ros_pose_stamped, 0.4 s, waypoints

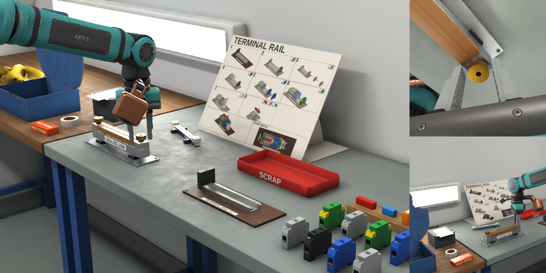R 532 -214 74, 0 0 -100, 46 -89 0, 36. Camera -1008 -910 635, 90 30 -32, 31 -95 -3
pose: {position: {x: 0.5321, y: -0.2142, z: 0.0736}, orientation: {x: 0.971, y: 0.238, z: 0.001, w: 0.000}}
gripper: {position: 0.0362}

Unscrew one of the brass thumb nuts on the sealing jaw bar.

pose: {position: {x: 0.5320, y: -0.2147, z: 0.0733}, orientation: {x: 0.976, y: 0.218, z: 0.001, w: -0.001}}
gripper: {position: 0.0002}
